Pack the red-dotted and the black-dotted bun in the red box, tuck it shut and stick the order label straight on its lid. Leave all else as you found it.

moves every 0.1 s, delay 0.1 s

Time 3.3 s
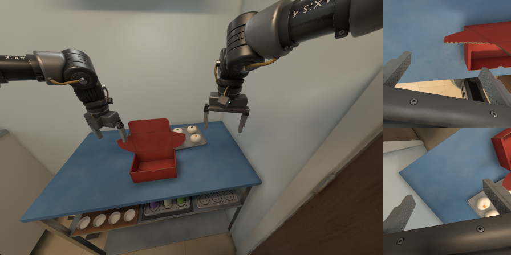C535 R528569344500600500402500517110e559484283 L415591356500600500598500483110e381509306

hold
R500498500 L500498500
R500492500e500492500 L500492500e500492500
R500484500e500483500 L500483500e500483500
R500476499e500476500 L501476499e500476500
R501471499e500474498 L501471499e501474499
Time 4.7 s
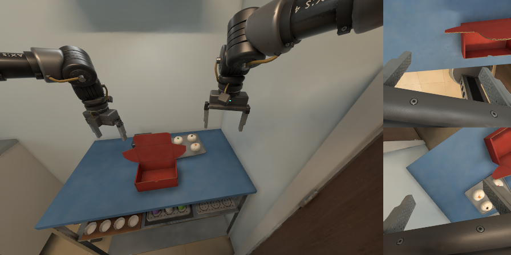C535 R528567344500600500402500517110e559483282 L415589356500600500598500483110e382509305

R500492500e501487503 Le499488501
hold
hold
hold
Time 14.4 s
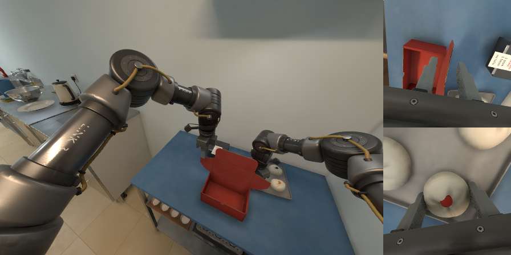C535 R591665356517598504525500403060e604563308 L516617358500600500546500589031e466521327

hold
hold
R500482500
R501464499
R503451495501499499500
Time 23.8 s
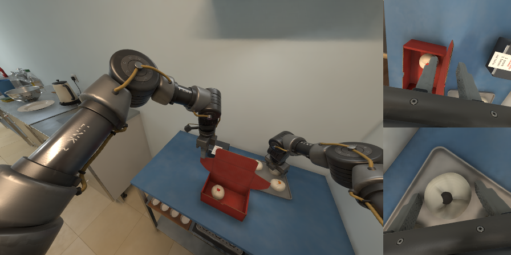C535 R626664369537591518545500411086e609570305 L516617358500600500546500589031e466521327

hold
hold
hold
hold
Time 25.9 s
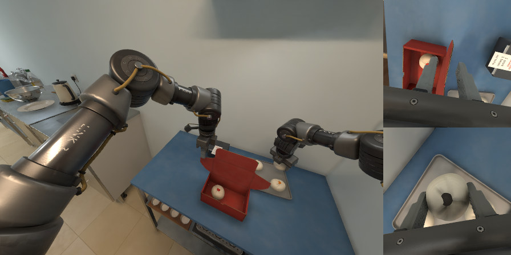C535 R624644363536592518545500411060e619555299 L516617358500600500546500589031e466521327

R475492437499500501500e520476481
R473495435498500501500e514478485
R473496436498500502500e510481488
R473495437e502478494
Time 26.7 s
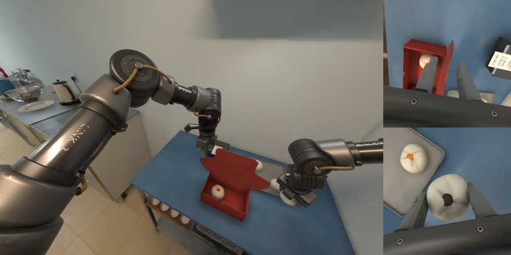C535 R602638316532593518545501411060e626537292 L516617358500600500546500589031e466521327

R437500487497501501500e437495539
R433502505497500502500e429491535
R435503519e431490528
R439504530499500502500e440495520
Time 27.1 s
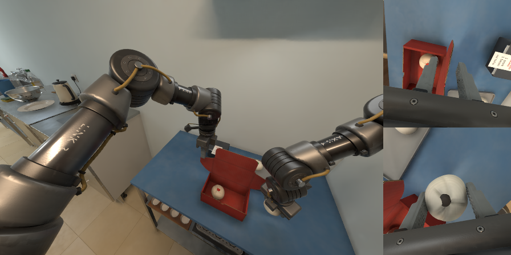C535 R579638309530594515545500411060e603533305 L516617358500600500546500589031e466521327

R443505535
R451505536499500502500
R459503533
R475502521
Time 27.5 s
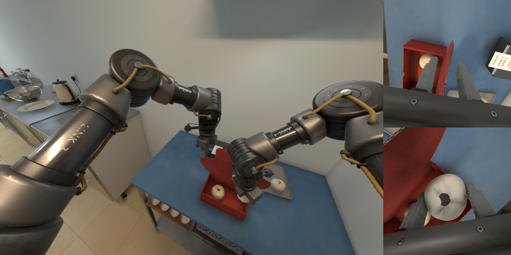C535 R557639322529595514545499411060e582533312 L516616358500600500546500589031e466521327

R489501508
hold
hold
hold
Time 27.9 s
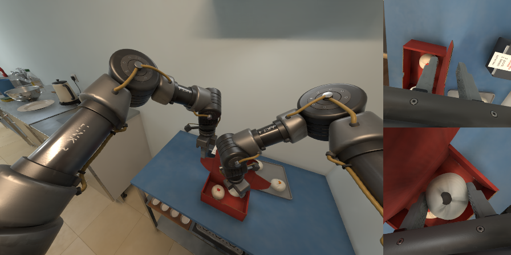C535 R550640327528595514545499411060e577535313 L516617358500600500546500589031e466521327

hold
hold
R500517501
R501534501
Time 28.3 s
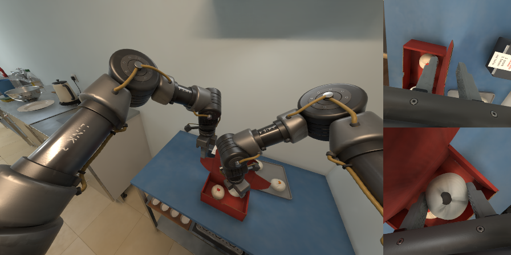C535 R550640327528595514545500411060e577535313 L516617358500600500546500589031e466521327

R502546501e494537507
R501546502e495534505
R501539501
R500529499500499500511
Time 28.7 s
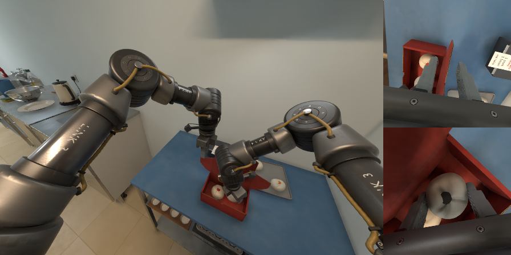C535 R551655328528595514545500411060e575547316 L516616358500600500546500589031e466521327

R500515499
hold
R500500500
hold
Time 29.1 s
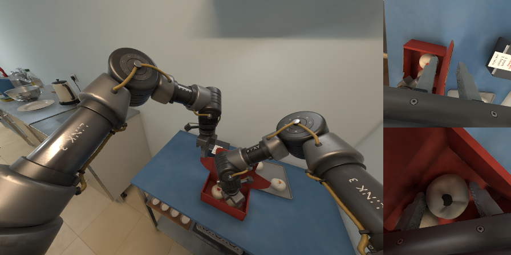C535 R551663328528595514546500411071e574553316 L516616358500600500546500589031e466520327

hold
R500481500
R500462500
R500446500
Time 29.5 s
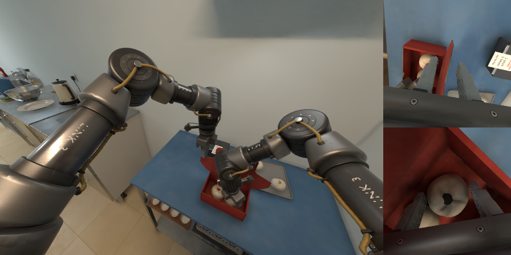C535 R551658328528595514546500411071e574552316 L516616358500600500546500589031e466520327

R502444497499496500492e510452492
R509448491495483501500e522450487
R516458484491468501489
R521469479488459502500
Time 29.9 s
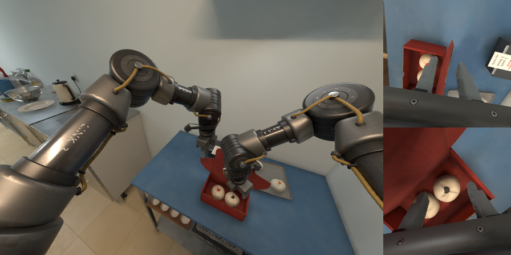C535 R553638326525596514558497419056e580534313 L516617358500600500546500589031e466521327

R523474477488455502493
R523478478490453503500
R521479482492453503494
R520480488493454503500e546486472
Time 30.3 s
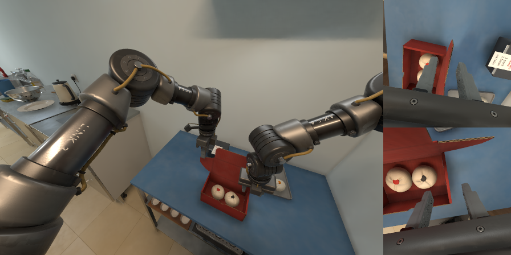C535 R562628317513598512594491468042e597523304 L516616358500600500546500589031e466521327

R521482495494453503496e543490471
R521485504495452504500e542495471
R521487511496452504497e538500473
R521489519498452504500e531502476
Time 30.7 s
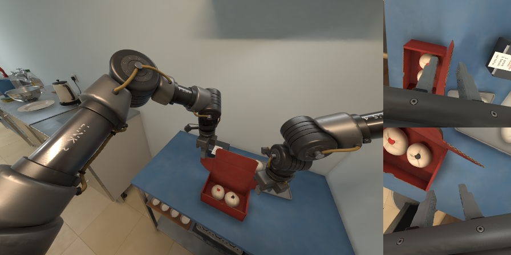C535 R570622316501600510595496532034e615520293 L516617358500600500546500589031e466521327

R520491524500452504500e525504480
R518492526502455504500
R516492523502461504500e517511490
R510495515502475503500e512512495
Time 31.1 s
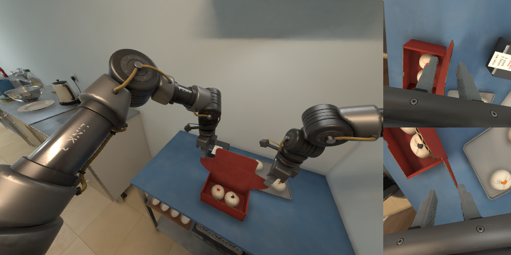C535 R577617325490599507558500581034e626521285 L516617358500600500546500589031e466521327

R504498506501489501497
hold
hold
hold
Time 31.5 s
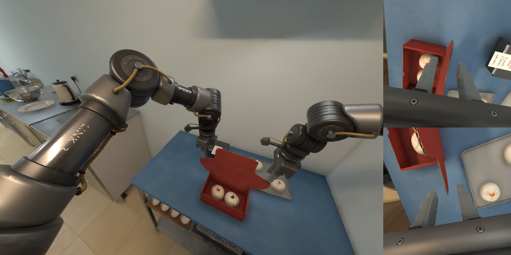C535 R579617328488599506545500589031e628524283 L516617358500600500546500589031e466521327

hold
hold
hold
R499500502 L499500501 B499500499
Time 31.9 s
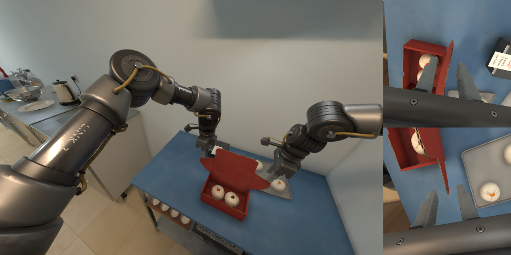C535 R579617328488599507545500589031e628524283 L516617358500600500546500589031e466521327

R498500504 L498500503 B498500496
R498500506 L497500505500499500500 B496500494
R498500508500499500500 L497499507 B494500491
R497500511 L496499509500499500500 B491500489
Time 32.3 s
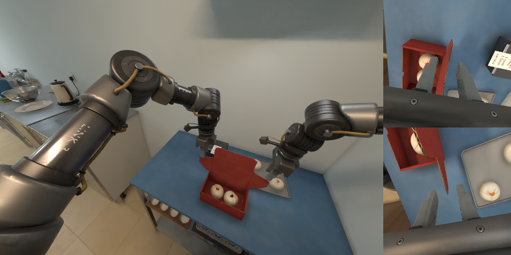C535 R579617330488599506545500589031e628524285 L515617359500600500545500589031e466521327

R495500514500498500500 L494499511500498500500 B490500486
R493499517500498500500 L491500512 B489500485
R491499521500497500500 L488500515500497500500 B487500483
R489500524500497500500 L486500517500497500500 B486500482
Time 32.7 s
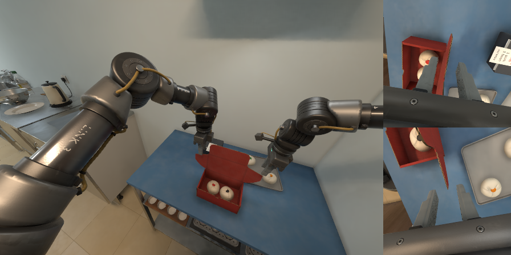C535 R577617336488599506543500590031e624524290 L513617364500600500543500590031e465522329

R488500525500496500500 L484499518501496500500 B485500480
R487500526500496500500 L483499517500496500500 B484500479
R485499527501496500500 L482500518500496500500 B484500478
R483499528501496500500 L480500518500496500500 B484500478
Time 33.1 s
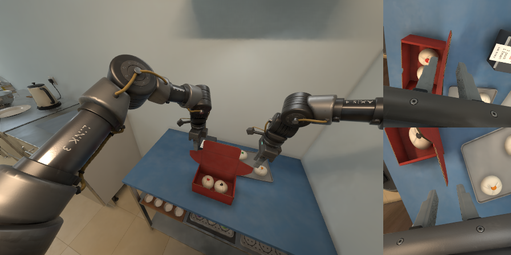C535 R571617347487599505537500593031e614525297 L506617372500600500538500593031e462524330

R482500529500496500500 L479500519500496500500 B483500478
R482500528500496500500 L478500518500495500500 B484500479
R481500527500495500500 L477500517501495500500 B484500479
R480500527501495500500 L477500516501495500500 B485500479
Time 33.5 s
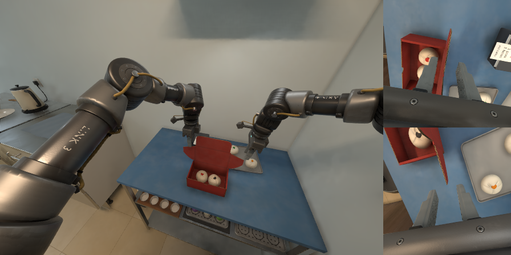C535 R565617357487599504532500595031e605526304 L498617378500600500533500595031e459525332

R480500525501496500500 L478500514500496500500 B486500481
R481499524501496500500 L478500513500496500500 B487500482
R481500522500496500500 L478500512500496500500 B487500484
R481500519500496500500 L479500510500496500500 B489500485
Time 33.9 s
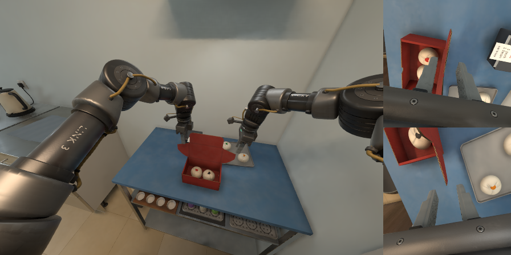C535 R557617367486599504526500596031e592528309 L489617384500600500527500596031e454526333

R482500516500496500500 L481499508500497500500 B491500488
R484500514500497500500 L483500507500497500500 B493500490
R486501512500497500500 L484501505500497500500 B494500493
R488500509 L487501503500497500500 B496500495
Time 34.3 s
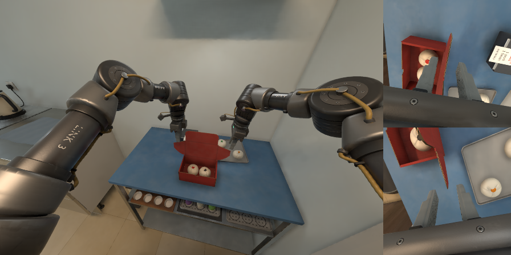C535 R551617374486599503522500598031e580531313 L482617387500600500523500597031e450527334

R490500506500498500500 L489500501
R492500503 L491499500
R494500502501499500500 L493500499500499500500
R496500501
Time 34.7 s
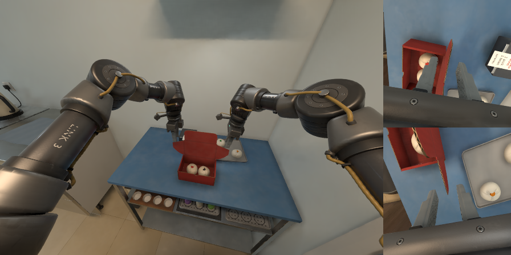C535 R547617376486599502520500598031e575533313 L478617388500600500520500598031e447526334

R498499501 L498500499
L499499500
hold
L501499500
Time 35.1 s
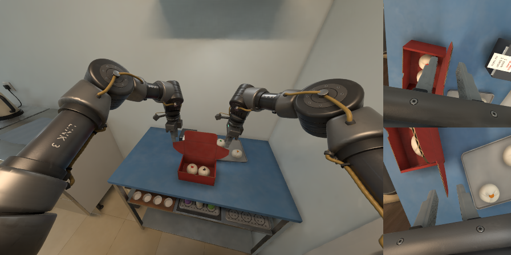C535 R546617376486599503519500598031e574532313 L477617388500600500520500598031e446526334

hold
R501500499
hold
R500500500500500500497 L500500500500500500497
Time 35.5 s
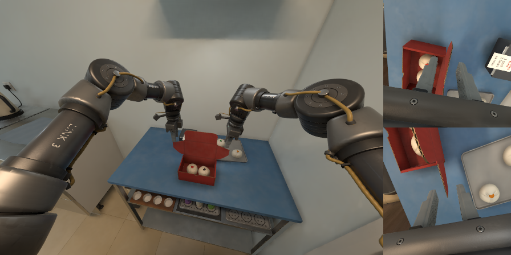C535 R546617376486599503519500598031e574532313 L477617387500600500520500598031e446526334

R499508499 L501508501
R499519496 L502519504e504519506
R499526496500501500497 L502527504500500500497e503527508
R498528499 L502528503e500527507
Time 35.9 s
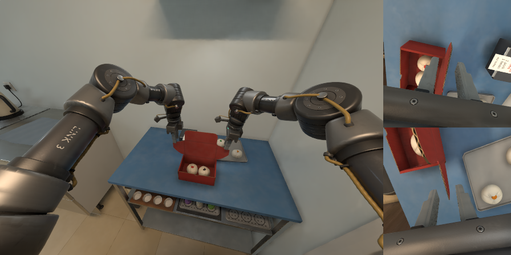C535 R546621375486599503519500598025e575534314 L478621389500600500520500598025e447529335

R498520501500500500497 L500520501500500500497e499520505
R499509500 L499509500e499509502
R500500499500500500497 L499501499501500500497
hold
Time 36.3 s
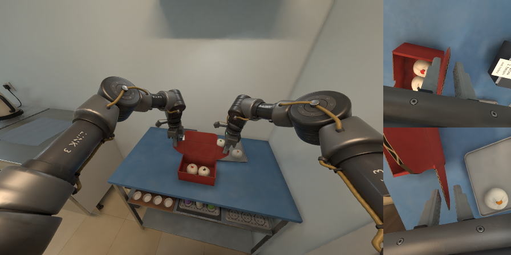C535 R546628375486599503520500598019e575539314 L478628389500600500520500598019e447537336

R500499499500500500497 L501499499500500500497
hold
R500500501500500500497 L500501500500500500497
L499500500
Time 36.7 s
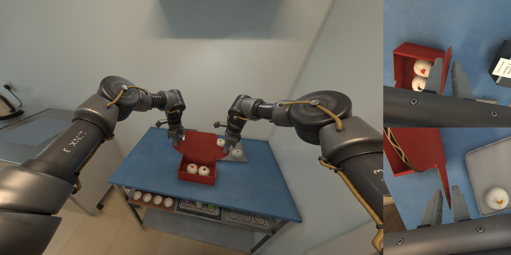C535 R545628375486599503520500598013e575539315 L478628389500600500520500598013e447536337

R500499500500500500497 L499499500500500500497
hold
R500500499500500500497 L501500500500500500497
hold
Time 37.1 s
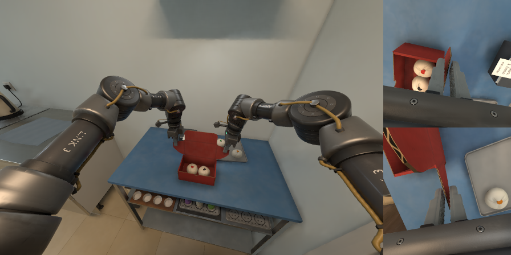C535 R546628375486599503520500598005e575539315 L478628389500600500520500598005e447536337

R500500500500500500497 L500500500500500500497
hold
hold
R500500499500501500500
R499500496500512500500 L500500495500489500500e494505502
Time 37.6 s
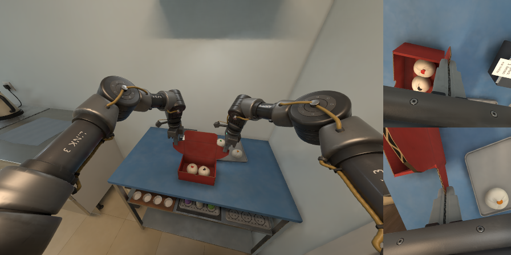C535 R546628375486599503520500598001e575539315 L478628389500600500520500598001e447536337

R496500490500527500500 L500500489500473500500e486507503
R493500486500540500500 L501500483500459500500
R490500484500547500500 L503500480500453500500
R487500485500550500500 L507500480500451500500e486503501
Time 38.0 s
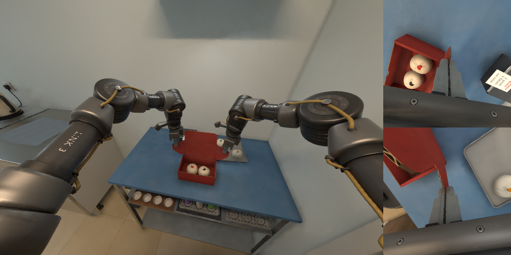C535 R544628372488599507549500587001e580539314 L478628385500600500489500599001e442539337

R485500487501550500500 L510500481501450499500
R482501489503549501500 L512501482503450498500
R481503490506549501500 L514503482505450497500e488506501
R480505490510547502500 L515505483509453494500e484499499
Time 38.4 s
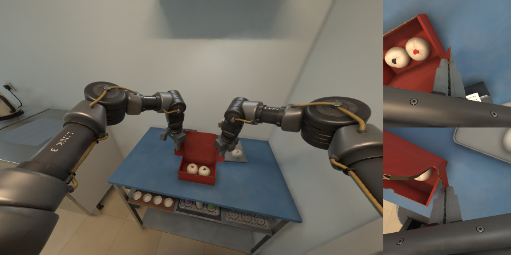C535 R539628367495599515593499538001e582543314 L481628378500600502429498571001e437541338

R481507489515543502500e486503503 L514508482513457492500e483500499
R485512487522531501500e486499502 L509513482520468490500
R489516485528519499500e482503503 L504517483526481490500
R493520484531509497500e475505503 L500521484530492491500
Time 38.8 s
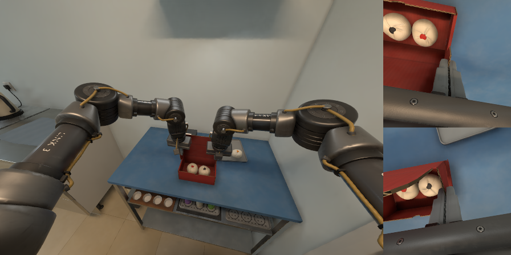C535 R532631363507594535598499481001e578544315 L486631371504598522402499521001e430541338

R496521485531503495500e461513504 L498522486530497492523e492532503
R498515490523500496500 L499516490522500494500
L499508496511500497500
hold
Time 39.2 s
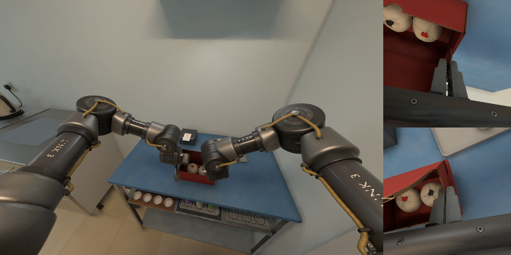C535 R530638357515573567597504475001e566549317 L486639366512581557401504514012e426552339

L501499500
L499490493
L497477484499499499516
R499500500501500500500 L499462474496496493500e502457495
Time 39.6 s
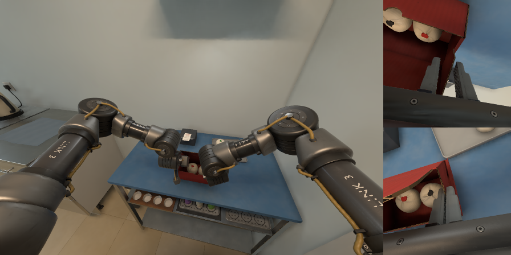C535 R530639357515571569597504475001e565549316 L486638365512580559401505514024e426552339

L504451467493491486517e495448492
L507444464490487480500e486446487
L508441463487485478510
L509450470484483476500
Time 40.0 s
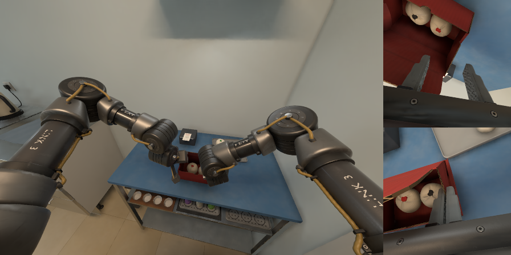C535 R530638357515571569597504475001e565549317 L487620353520581555402522503055e424534336

L512461479480480474500
L516477493477479473500
L519491504475478473500
L522503512474478475500
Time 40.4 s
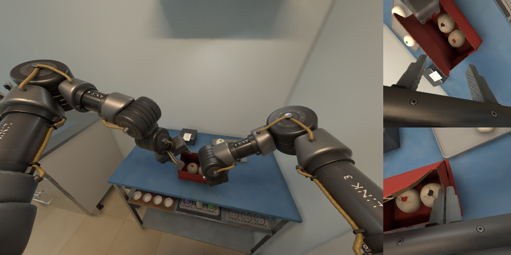C535 R530638357515571569597504475001e565549317 L491604345536584541418549471064e411526331

L525509516474480477500
L527516516481486484500
L526524515491493492500e514526510
L520526507e516519509
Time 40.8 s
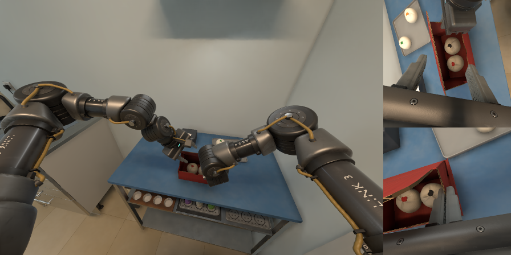C535 R530638357515571569597504475001e565549316 L501607350551582525447554435064e405539332

R501500499500500500523 L510523500e508515505
L501515496500500500500
hold
hold
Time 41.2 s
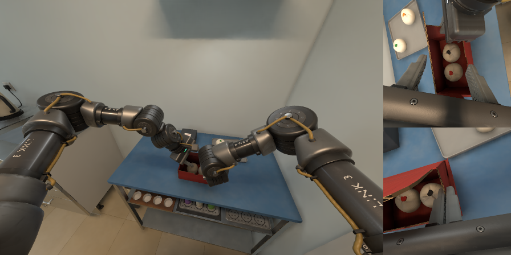C535 R530639357515571569597504475006e564549316 L505616351552582524449553432064e408545335

L500500499
hold
hold
R498491492e490487499
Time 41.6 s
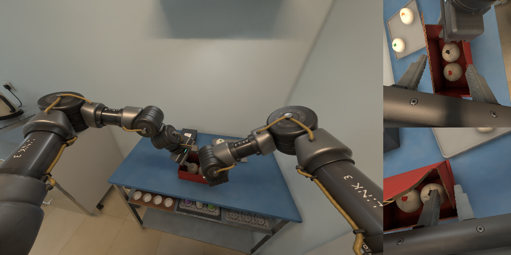C535 R530639357515571569597504475024e565549316 L505617351553581524449553432064e409546335

R496480481e478466495
R506480471e477458493
R523490467500500500497e490468494
R540501483496498502500e537482497
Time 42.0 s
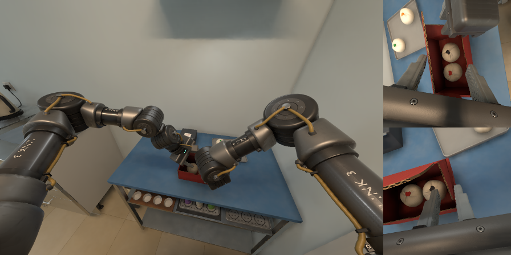C535 R530633351515571569597504475024e559539315 L505617351553581524449553432064e409545334

R549509508490496505500
R550510531485493509497
R544507544483491511500e615516475
R526506552481488513497e577523479 L500506493
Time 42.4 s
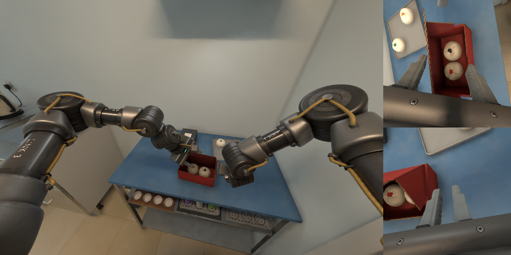C535 R547635351508579561597507479018e585536312 L505616351553581524449553432064e409545335

R504509555479486515500 L495515481
R483511553479486515497 L492523476501501500500
R471512547481487514500 L492527478501502500500
R465513540483489513497e446525521 L494526482502504501500
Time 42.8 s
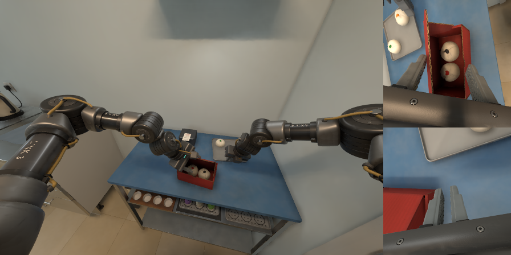C535 R551639371484592537597521491012e601545309 L504621345552581525449554433064e408549335

R463513531486491511500 L495527484505509503500
R459512523489493508497 L496527486509513504500
R454513516492495506500 L495531487511517505500
R447514510495497504500 L494535490513521506500
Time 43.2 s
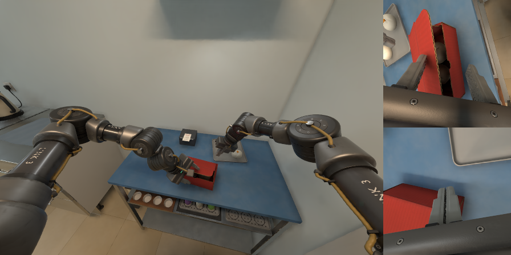C535 R536645384466593514594534498000e577557316 L502633339553581525440556443064e407558335

R446514503497498503500 L495539493515524507500e496530496
R457510495 L496540496515523507500e496529496
R474506492 L498533498513519506500
R490502494 L499518499507511504500
